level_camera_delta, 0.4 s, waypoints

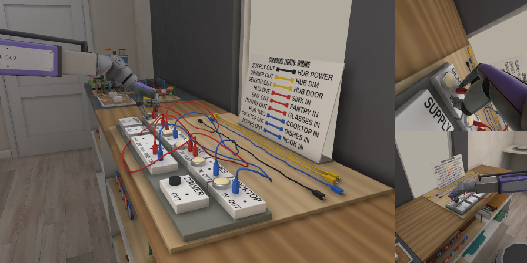R -185 305 1200, 22 91 -34, 84 0 54, 7, tips 15 29 122, 15 68 123, 7 34 81, -8 31 77, -17 31 66. Base. Camera 1212, 0 30 95, 100 1 0

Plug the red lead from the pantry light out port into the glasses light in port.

R498490503500500500499t500501500i500497499m500502505r500502503l500502505 B500500500
